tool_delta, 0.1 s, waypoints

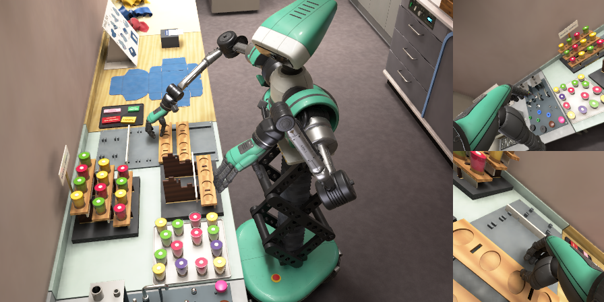R -345 1263 1676, 2 100 -7, -97 0 -24, 18, tips 15 31 124, 21 65 125, 4 64 125, -13 65 122, -28 66 109. L 15 832 901, 0 100 0, 97 0 23, 96, tips 15 12 123, 21 -106 124, 4 -106 125, -13 -107 122, -28 -104 102. Base. Camera 1297, -1 63 78, 100 2 0

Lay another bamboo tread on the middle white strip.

R500499496500499500510t499491500i500501500m500503500r500503500l501502500 L500499500500500500500 B500500500
